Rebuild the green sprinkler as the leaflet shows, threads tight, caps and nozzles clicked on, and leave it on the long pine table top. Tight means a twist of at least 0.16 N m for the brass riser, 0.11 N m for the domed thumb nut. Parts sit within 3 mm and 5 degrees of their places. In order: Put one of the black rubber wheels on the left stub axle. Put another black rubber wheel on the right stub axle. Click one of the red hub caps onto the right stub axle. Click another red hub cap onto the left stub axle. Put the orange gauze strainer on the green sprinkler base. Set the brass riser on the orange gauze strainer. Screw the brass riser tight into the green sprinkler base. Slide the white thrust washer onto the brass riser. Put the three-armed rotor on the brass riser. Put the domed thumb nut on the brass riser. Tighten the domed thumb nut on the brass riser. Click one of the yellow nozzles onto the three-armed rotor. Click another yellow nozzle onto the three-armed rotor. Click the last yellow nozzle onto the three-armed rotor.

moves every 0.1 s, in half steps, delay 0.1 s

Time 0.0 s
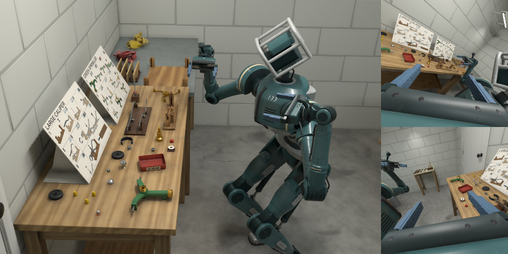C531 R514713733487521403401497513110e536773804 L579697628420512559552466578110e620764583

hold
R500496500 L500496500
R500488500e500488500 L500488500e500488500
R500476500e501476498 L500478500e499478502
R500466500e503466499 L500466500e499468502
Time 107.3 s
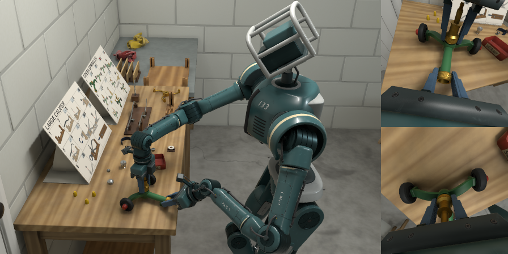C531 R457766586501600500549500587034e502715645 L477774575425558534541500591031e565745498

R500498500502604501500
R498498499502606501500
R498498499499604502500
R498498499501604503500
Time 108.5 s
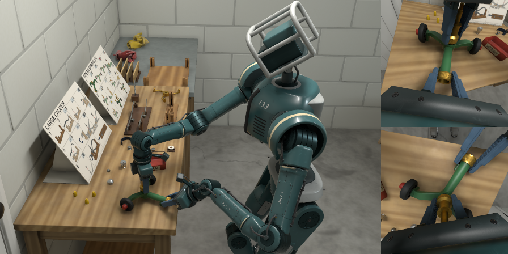C531 R457766586501600500522500402034e508724639 L477774575425558534541500591031e565745498

R496494498501604503500
R498494499501604503500
R498494499501604503500e508508486
R498494499502604501500
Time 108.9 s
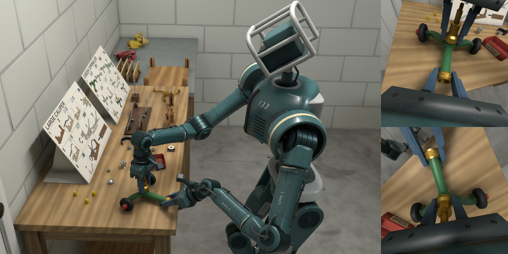C531 R457766586501600500445500416034e511727635 L477774575425558534541500591031e565745498

R498494499500606500500
R498494499501604503500
R498494499502604501500
R497492501500604500500
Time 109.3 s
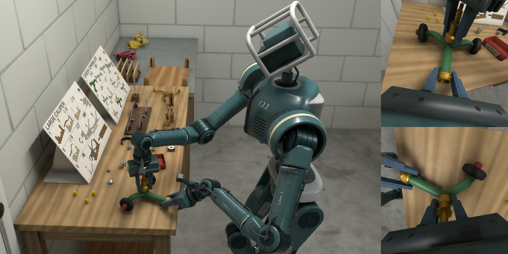C531 R457766586501600500402501481034e514729631 L477774575425558534541500591031e565745498

R497492501499604502500e510504483
R498492499502604501500e510500483
R498492499500580500500
R498492499499538502500
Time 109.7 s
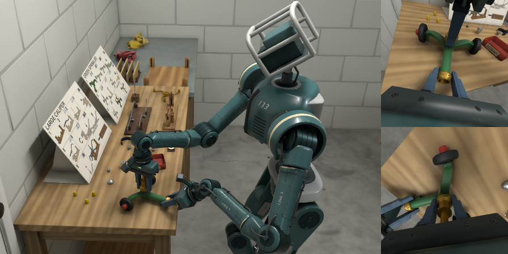C531 R457766586501600500417501555034e517730627 L477774575425557534541500591031e565745498

R498492499499510502500
hold
hold
R498492499499498502515
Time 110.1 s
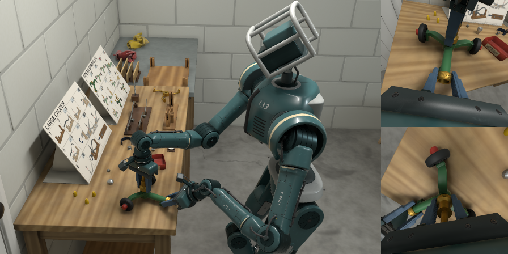C531 R457766586501600500423501563034e517731626 L477774575425557534541500591031e565745498

R498492499499498502512
hold
hold
R502502501501476498500
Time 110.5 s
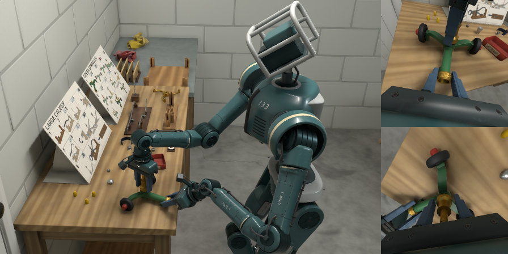C531 R457765586500600500422500563046e517730626 L477774575425558534541500591031e565745498

R500500500500432500500
R500500500500402500500
R502502501500394500500
R500500500500392500500
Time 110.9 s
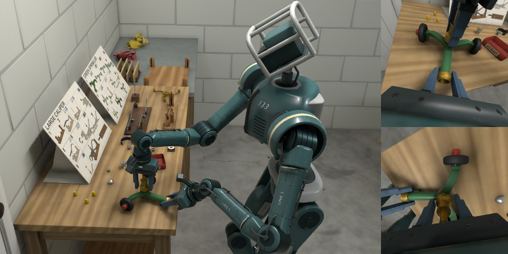C531 R457765586500600500401500513046e515730628 L477774575425558534541500591031e565745498

R500500500500394500500
R500500500500394500500e482488525
R501500498498394499500
R502500501498394499500
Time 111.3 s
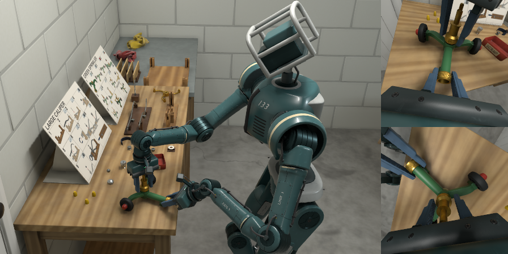C531 R457765586500600500423500436046e512728633 L477774575425558534541500591031e565745498

R502500501500394500500
R500498500500394500500
R500500500501392498500
R500502500500392500500
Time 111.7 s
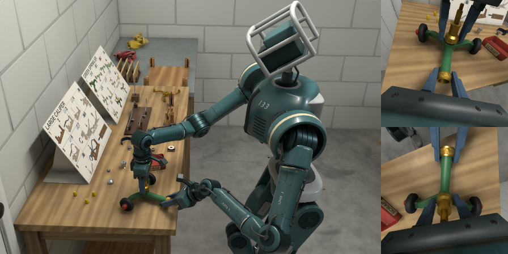C531 R457765586500600500494500400046e509726637 L477774575425558534541500591031e565745498

R500500500500394500500
R502500501501394498500
R500498500498394499500
R500500500498394499500
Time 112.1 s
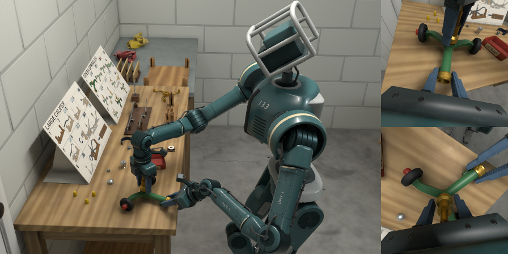C531 R457765586500600500570500428046e507723640 L477774575425558534541500591031e565745498

R500500500500394500500
R500500500500394500500
R502500501500392500500e487480514
R500500500500394500500
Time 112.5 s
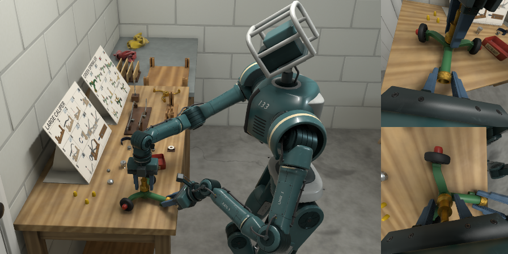C531 R457765586500600500600500502046e504720643 L477774575425558534541500591031e565745498

R500500500500394500500
R500500500498394499500
R500500500498394499500
R500500500500394500500
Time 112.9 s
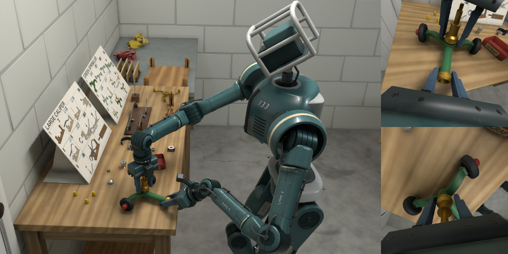C531 R457766586500600500567500574046e502716645 L477774575425558534541500591031e565745498

R500500500500392500500
R500500500500394500500
R500498500500394500500
R502500501500418500500
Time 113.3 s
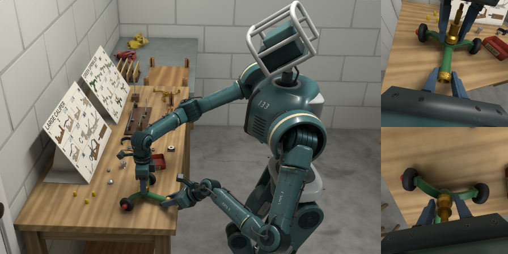C531 R457765586500600500491500600046e501713646 L477774575425558534541500591031e565745498

R500500500500462500500
hold
hold
R502500501500500500479
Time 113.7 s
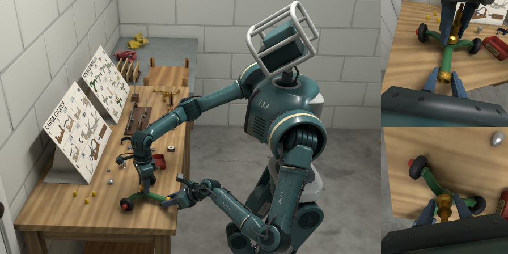C531 R457765585500600500464500593046e501712646 L477774575425558534541500591031e565745498

hold
R500500500
hold
hold
